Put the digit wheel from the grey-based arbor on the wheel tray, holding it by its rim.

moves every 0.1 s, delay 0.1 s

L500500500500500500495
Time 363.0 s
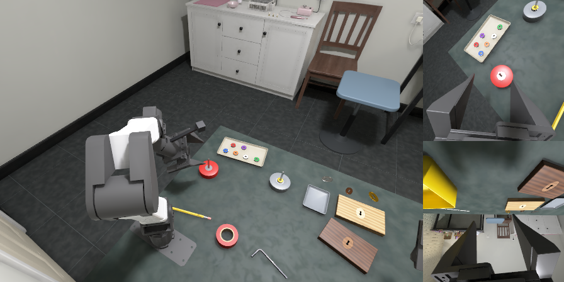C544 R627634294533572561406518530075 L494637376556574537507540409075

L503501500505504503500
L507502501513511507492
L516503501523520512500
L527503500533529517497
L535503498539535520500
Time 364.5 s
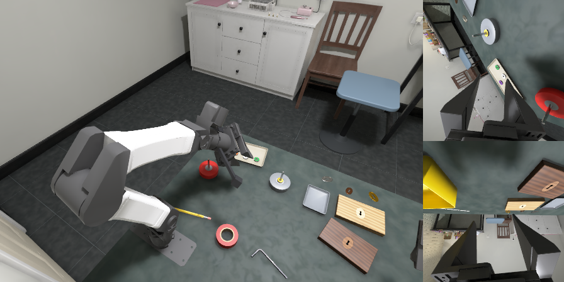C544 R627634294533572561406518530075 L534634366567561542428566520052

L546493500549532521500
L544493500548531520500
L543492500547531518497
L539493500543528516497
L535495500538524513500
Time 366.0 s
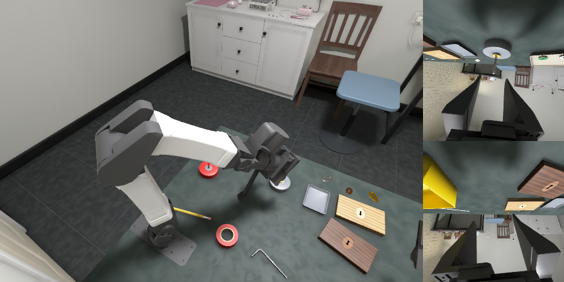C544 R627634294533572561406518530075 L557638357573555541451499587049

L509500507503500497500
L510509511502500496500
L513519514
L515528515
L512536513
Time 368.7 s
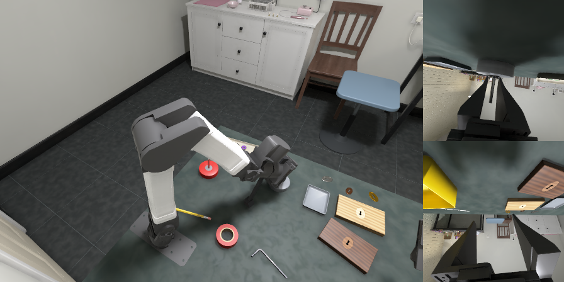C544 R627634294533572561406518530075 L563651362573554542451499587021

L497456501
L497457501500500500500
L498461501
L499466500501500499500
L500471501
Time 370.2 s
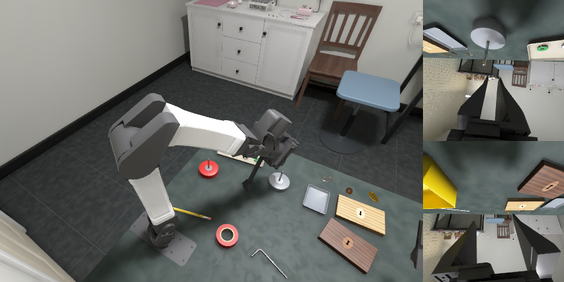C544 R627634294533572561406518530075 L558637372570556545446499584021

L483514562500493500500
L483517560501492500500
L486517553501493500500
L490516547501493500500
L494513538500493499500
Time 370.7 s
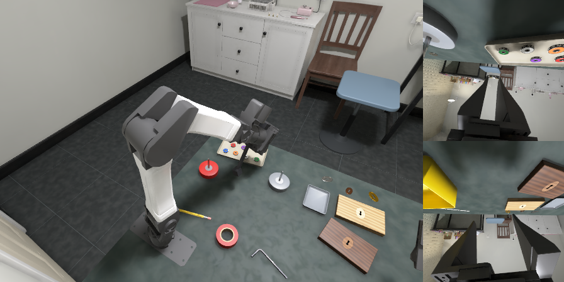C544 R627634294533572561406518530075 L548646392560560552435498576021

L496511530500492499500
L499507523500493498500
L501504518500495498500
L503501515
L504499513
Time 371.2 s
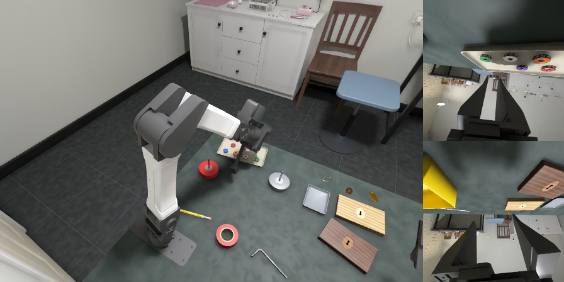C544 R627634294533572561406518530075 L546651397556563554431499572021

L504497511501497498500
hold
L504495510
hold
hold
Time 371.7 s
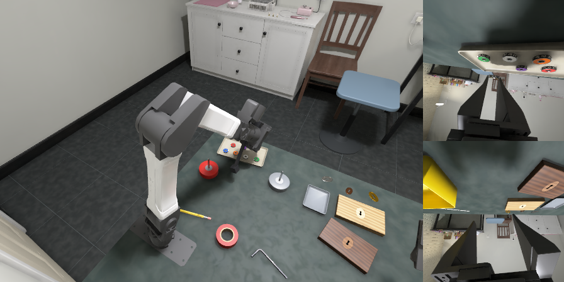C544 R627634294533572561406518530075 L546651398556562555431499572021

hold
L505500509502498498500
L507503510502499497500
L505513509502498498500
L503522506501498500500
L503526501500499501500
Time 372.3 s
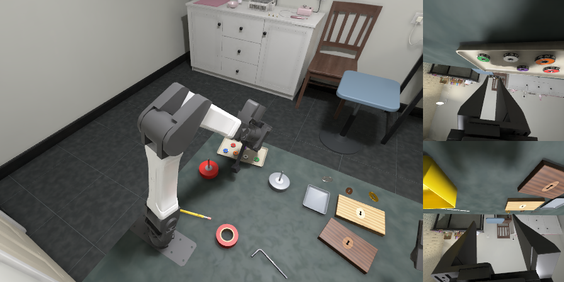C544 R627634294533572561406518530075 L547652399557561555431499572021

L503527495499500502500
L502524493498500502500
L501519494
L501513496499500501500
hold
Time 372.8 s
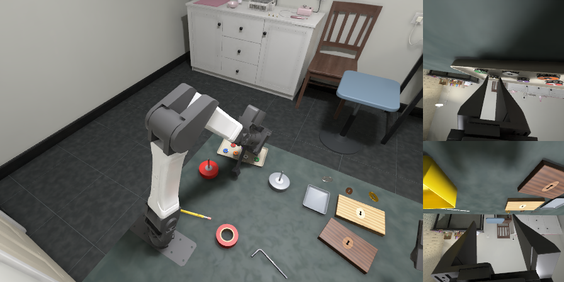C544 R627634294533572561406518530075 L548657399556562554431499573021

hold
hold
L499512496498500502516
hold
hold
hold
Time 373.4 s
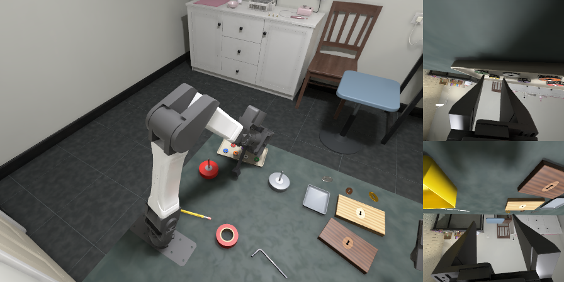C544 R627634294533572561406518530075 L548657399557562554431499573037

L499504496
L498491496499499501500
L496479494
L493469492
L491458489499499501538
L492446487501499499500
L489445484
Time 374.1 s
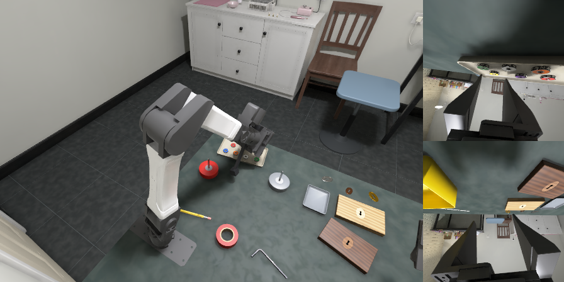C544 R627634294533572561406518530075 L546651396556564553431499573068

L482454478
L479465477501498499500
L480475480501498499500
L483488483
L488500487498499502500
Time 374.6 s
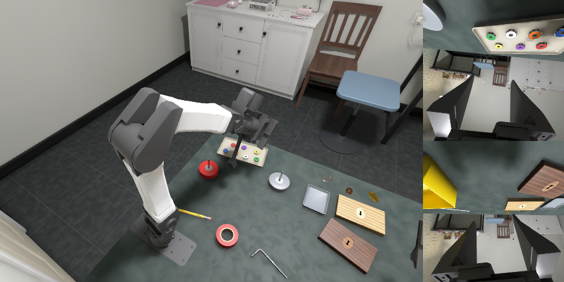C544 R627634294533572561406518530075 L542634392559558557431499572075

hold
hold
L494505493
hold
hold
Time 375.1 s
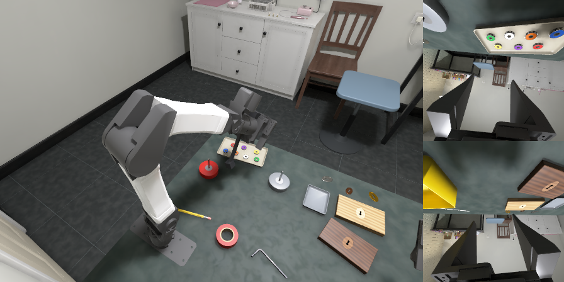C544 R627634294533572561406518530075 L541634391558558556431499572075

L495504494
hold
hold
hold
hold
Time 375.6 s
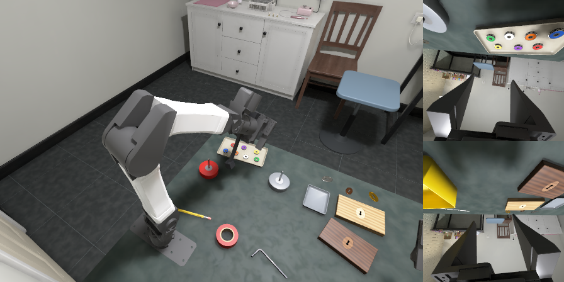C544 R627634294533572561406518530075 L541635391558559556431499572075

done
